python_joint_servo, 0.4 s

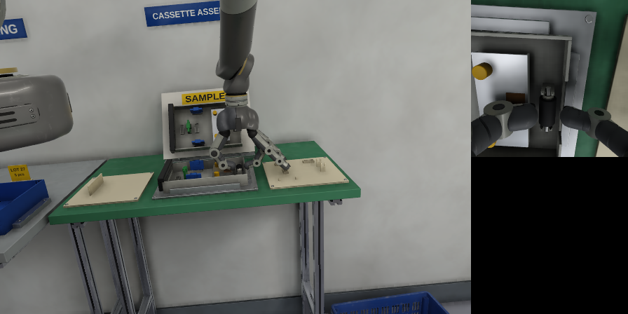R joints 24 69 49 97 129 -58 -70, 600 119 24, -2 2 -100, 79 -62 -3, 21, tips 0 -24 158, 30 123 158, 0 21 160, -30 122 159. Torso joints 853. Base. Camera 48 -560 338, 59 75 -31, 76 -64 -8
arm.servo_j([0.421, 1.207, 0.857, 1.700, 2.246, -1.004, -1.230])
arm.gripper.move(0.021)
arm.move_thumb(0.000, -0.024, 0.158)
arm.move_index(0.030, 0.123, 0.158)
arm.move_middle(0.000, 0.021, 0.160)
arm.move_ring(-0.030, 0.122, 0.159)
torso.move(0.853)
base.move(0.000, 0.000, 0.000)

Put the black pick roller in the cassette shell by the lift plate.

arm.servo_j([0.429, 1.186, 0.870, 1.710, 2.266, -1.017, -1.232])
arm.gripper.move(0.022)
arm.move_index(0.030, 0.125, 0.157)
arm.move_ring(-0.030, 0.124, 0.157)
